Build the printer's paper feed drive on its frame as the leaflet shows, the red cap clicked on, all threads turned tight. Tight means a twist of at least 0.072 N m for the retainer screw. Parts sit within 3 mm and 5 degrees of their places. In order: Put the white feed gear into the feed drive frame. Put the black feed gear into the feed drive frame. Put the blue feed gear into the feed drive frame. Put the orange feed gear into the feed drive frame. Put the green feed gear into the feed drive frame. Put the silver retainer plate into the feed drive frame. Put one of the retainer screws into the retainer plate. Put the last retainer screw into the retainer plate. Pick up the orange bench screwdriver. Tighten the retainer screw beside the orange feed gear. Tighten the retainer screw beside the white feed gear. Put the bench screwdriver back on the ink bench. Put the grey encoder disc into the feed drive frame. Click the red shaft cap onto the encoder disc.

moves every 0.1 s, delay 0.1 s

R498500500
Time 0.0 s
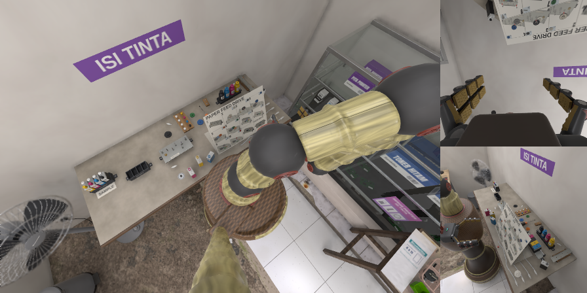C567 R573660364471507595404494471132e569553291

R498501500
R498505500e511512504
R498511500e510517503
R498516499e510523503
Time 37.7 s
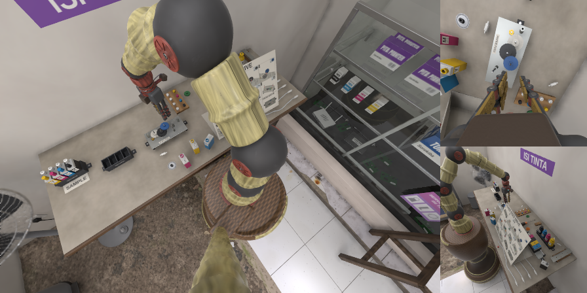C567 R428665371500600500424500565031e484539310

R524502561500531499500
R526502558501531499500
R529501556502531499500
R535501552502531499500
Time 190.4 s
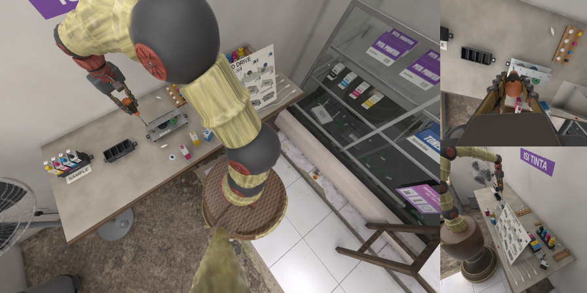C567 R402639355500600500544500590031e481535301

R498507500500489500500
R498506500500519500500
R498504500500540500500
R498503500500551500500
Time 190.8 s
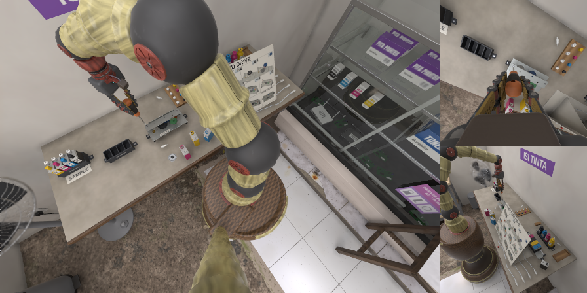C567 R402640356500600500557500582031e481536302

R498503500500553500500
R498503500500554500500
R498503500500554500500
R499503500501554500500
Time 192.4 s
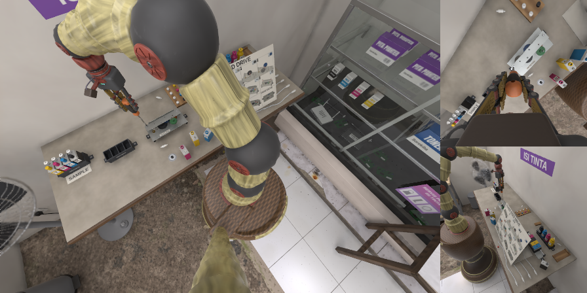C567 R402639355500600500598500480031e481536301

hold
hold
R500490502500501500500
R502481505500504500500
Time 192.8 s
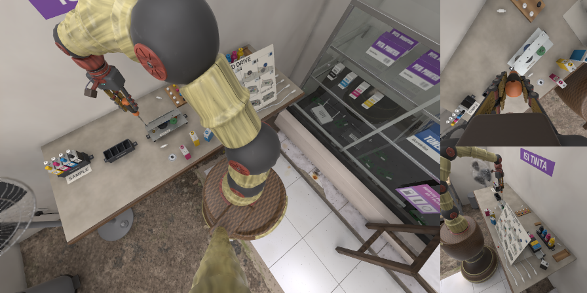C567 R402638355500600500598500481031e482535301

R511479517501515502500
R522488531502526503500
R532494543503534505500
R536499549504537506500
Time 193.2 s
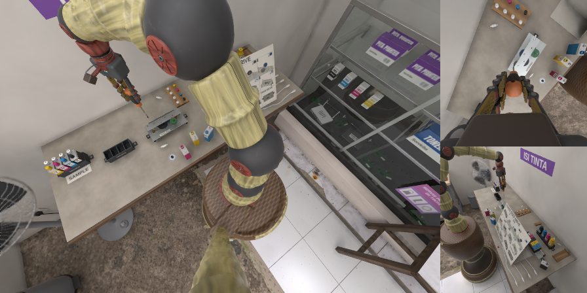C567 R410631367495600503587505451031e488533302

R538500550504539507500
R538500551504540507500
R538500551505540507500
R538501551505540507500
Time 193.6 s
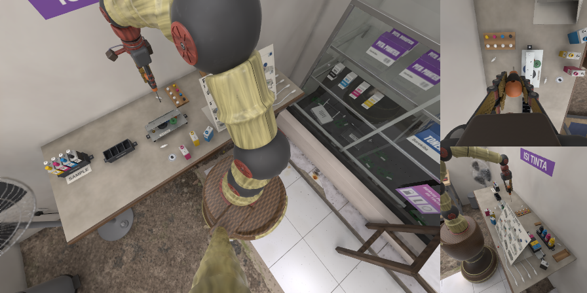C567 R426631388489599512547516413031e495532303

R538501551505539508500
R538501551504539508500
R538504551503539509500
R537509551503538511500
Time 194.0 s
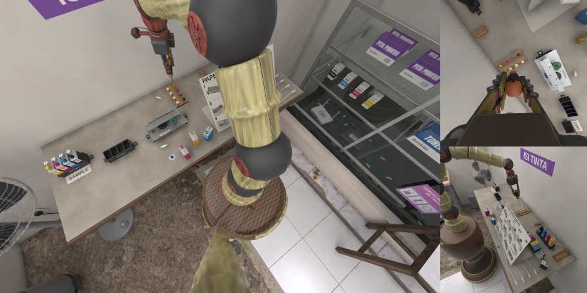C567 R442632409486596522492522403031e499533307

R535520549502536514500
R533530545501535515500
R530537541500533516500
R528539537500530516500
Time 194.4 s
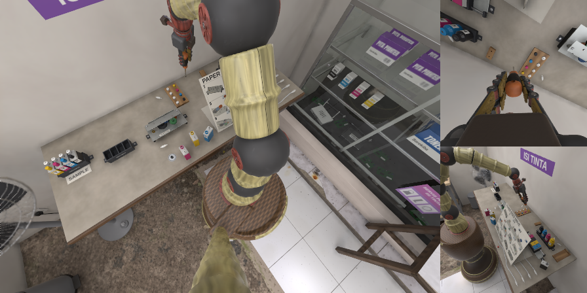C567 R456642428479593531443514419031e502536316

R524536532500526515500
R520533526501522512500
R512529517501515508500
R505527509501509504500
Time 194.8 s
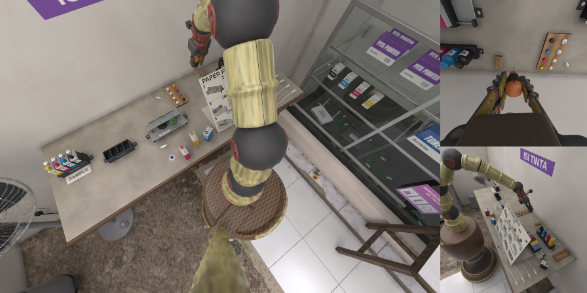C567 R464655439473589538420501440031e504541324

R500522503
R499518499499501500500
R503515492497500498500
R509517485493500496500
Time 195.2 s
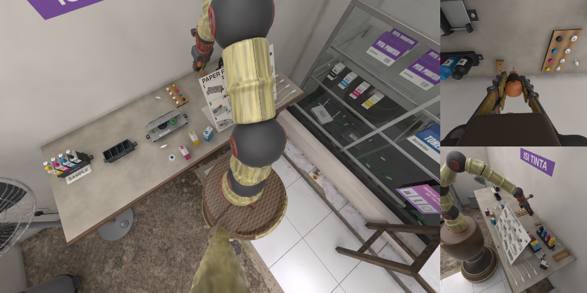C567 R466663439474589538418500443031e504543327

R514525476489500492500
R516534473486500490500
R515541474484500489500
R513542477484500489500
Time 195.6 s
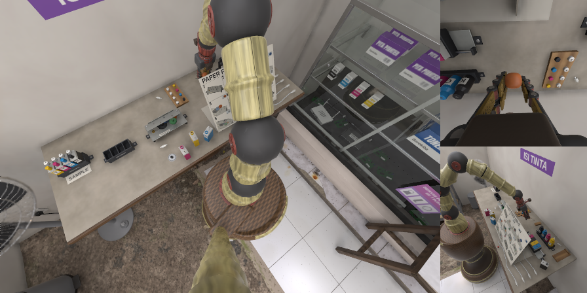C567 R472674430484596523418500443031e502546332

R510541482485500490500
R507537486488499491500
R504529491490500493500
R502522494493500494500
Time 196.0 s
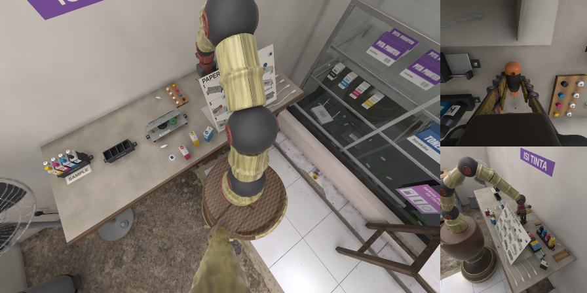C567 R476689424496600506418500443031e499553341

R500517497495500496500
R500514497496500497500
R499508498497500498500
hold
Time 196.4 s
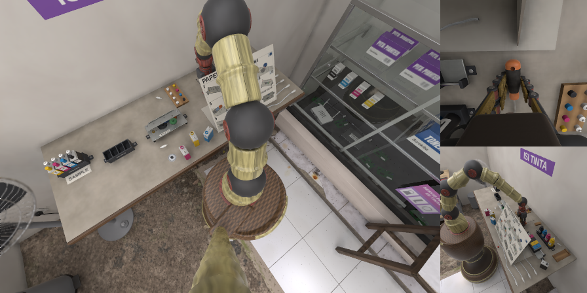C567 R477694423499600501418500443031e497556345

hold
hold
R499501500499500499513
hold
hold
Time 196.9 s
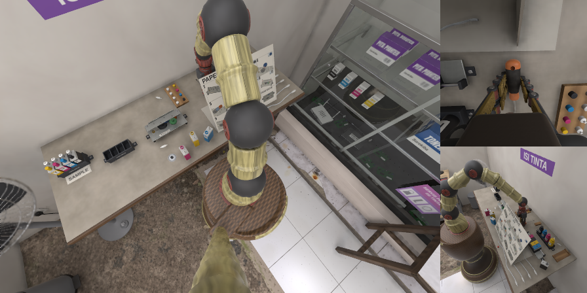C567 R477694423500600501418500443030e497557346

hold
hold
hold
hold
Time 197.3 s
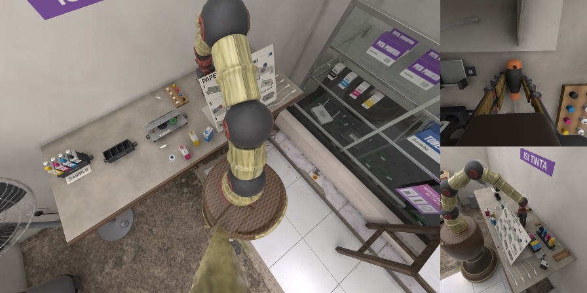C567 R477694423500600500418500443044e497557346

hold
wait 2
R499489499500500500486
R499477500
R499463500
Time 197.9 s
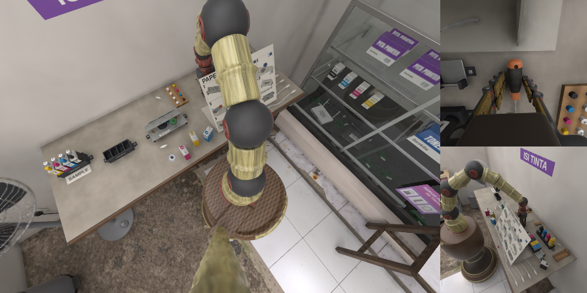C567 R477692422500600500418500443044e498555343

R499455499
R498447499
R496444498499499500500
R491444492499496500500
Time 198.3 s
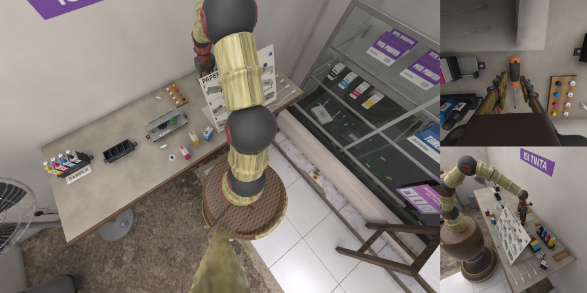C567 R477673423500600501418500443030e500546335

R483449483500494499500
R472466469500490499500
R462483458499487500500
R457496451499485500500
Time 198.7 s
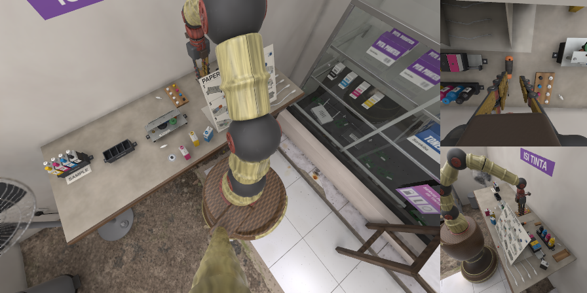C567 R469655413500600501424501435030e499539323

R455500451499485500500
R455502451499485500500
R456502450499485500500
R458501448499485500500
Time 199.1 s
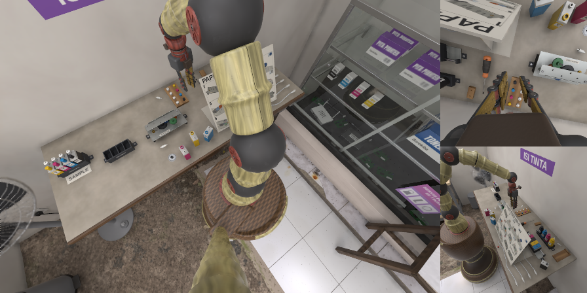C567 R452654393500600501440501420030e495535312

R462501445499484500500
R470501442499484501500
R479501439499484501500
R486501436499484501500
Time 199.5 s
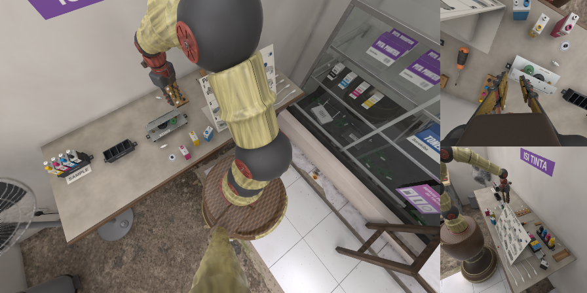C567 R439654371500600501459501409030e497532300

R489502435499483500500
R490502435498483500500
R491503436498483500500
R491508437498484500500
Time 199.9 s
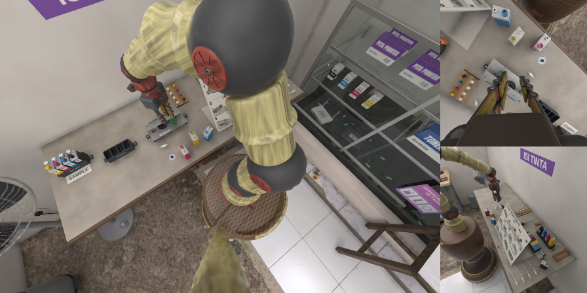C567 R436654345500600501482501402030e503530288

R492517440498485500500
R493534454498487500500
R495549470499490500500
R496555484499494500500
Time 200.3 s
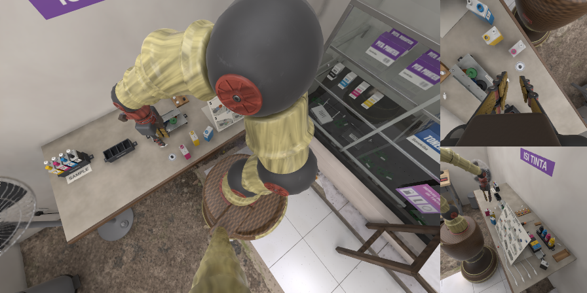C567 R433663324500600501502501400030e501531287

R498551492499497500500
R498542496499498501500
R499534498499499501500
R499525499
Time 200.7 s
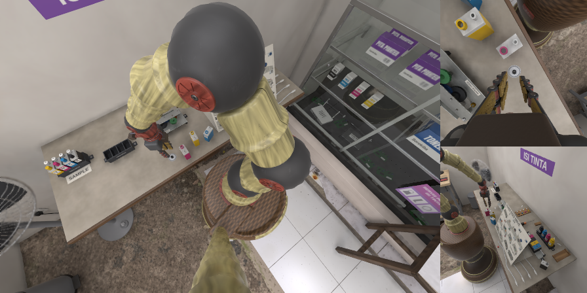C567 R433682320500600500507500400030e491536291

R499518500
hold
R498503500
hold
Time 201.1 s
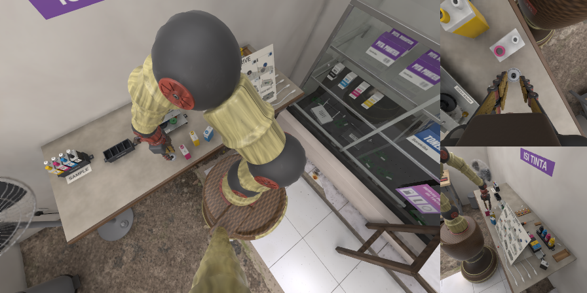C567 R433688320500600500507500400030e488537292

hold
R500509500
R501517499
R501519499
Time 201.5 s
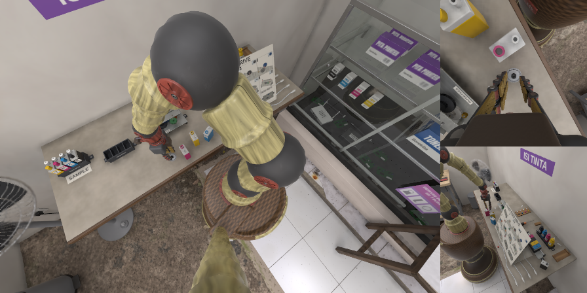C567 R434691320500600500507500400030e486539293

R499515499
R498508500
hold
hold
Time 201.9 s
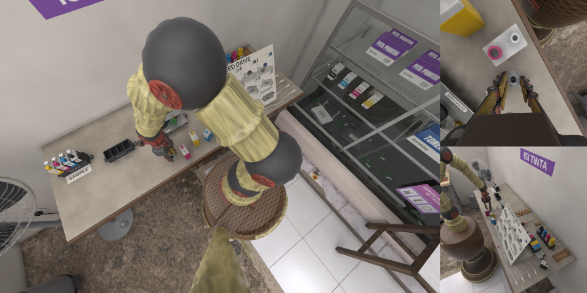C567 R434695320500600500507500400030e484540294

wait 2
R499502500500500499490
R499502500500500500471
R499502500500500500500
hold
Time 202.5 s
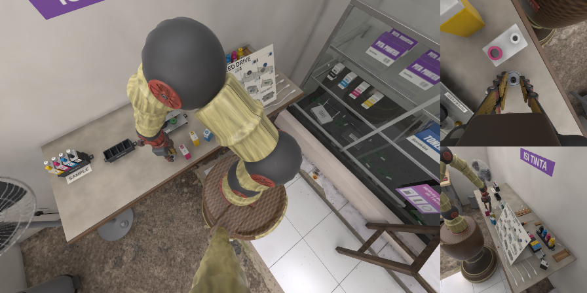C567 R434695320500600500507500400028e484540295

hold
hold
hold
hold
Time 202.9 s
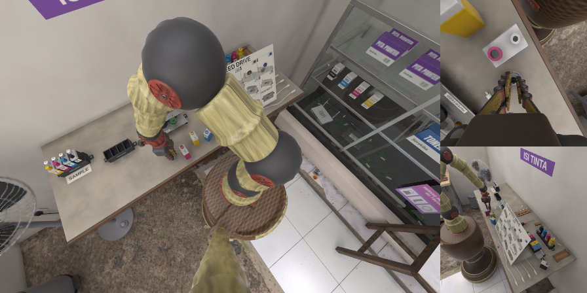C567 R434695320500600500507500400011e484540295

hold
hold
hold
hold
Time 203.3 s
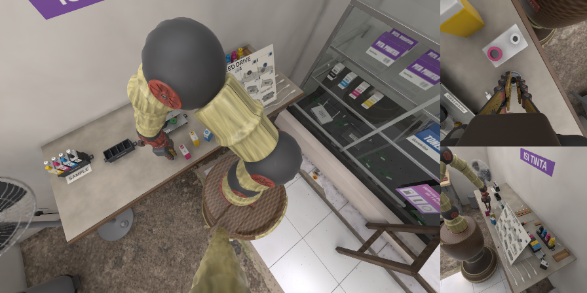C567 R434695320500600500507500400010e484540295

R498489500
R498476501
R498460503
R498451507
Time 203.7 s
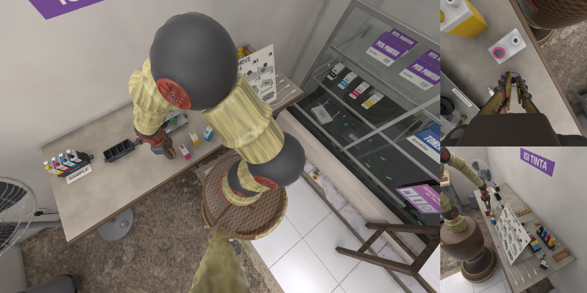C567 R434686320499600500507500400010e490537291

R497442513500501499500
R498442520500503499500
R498455536500506499500
R498473553500509499500
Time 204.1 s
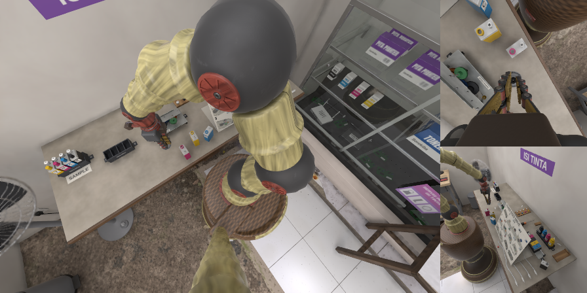C567 R434664329499600500503500400010e501531288

R498490564500511499500
R499498567500512499500
R500503561501511499500
R499505553502509499500
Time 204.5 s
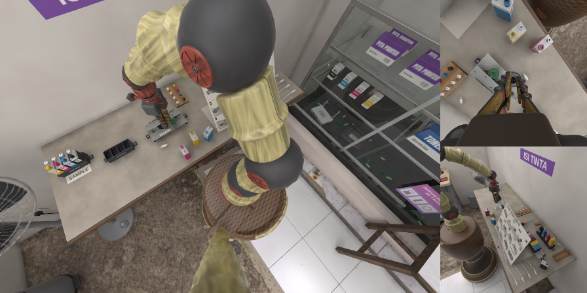C567 R434661354500600498488498401010e495533297

R499513537502505500500
R499520523501503500500
R500522510
R499517504
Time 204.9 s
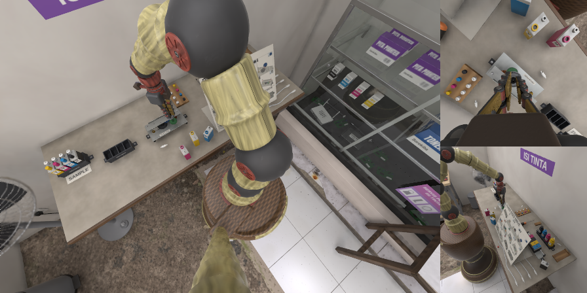C567 R434667365500600499482499402010e490536305

R498510500
hold
hold
hold
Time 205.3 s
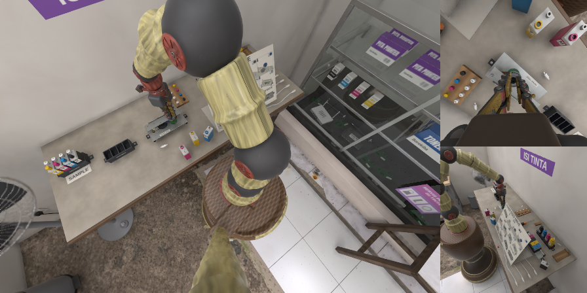C567 R434669365500600500482500402010e489537306

R499503500
R500505500
R499507500
R499507500
R499510500
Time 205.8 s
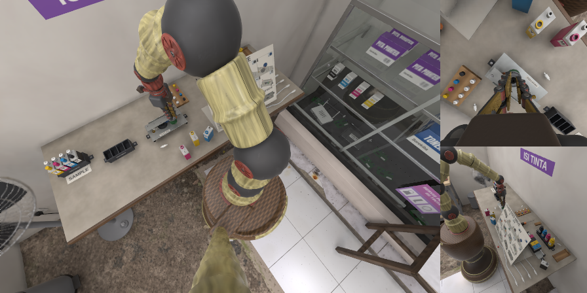C567 R434671365500600500482500402010e488538307

R499511500
R499510500
R499508500
R499505500
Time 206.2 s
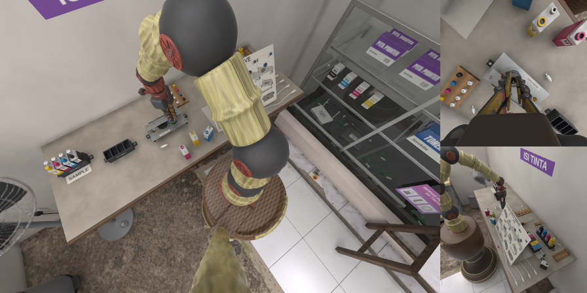C567 R434675365500600500482500402010e487539308

hold
hold
R499502500500500500520
hold
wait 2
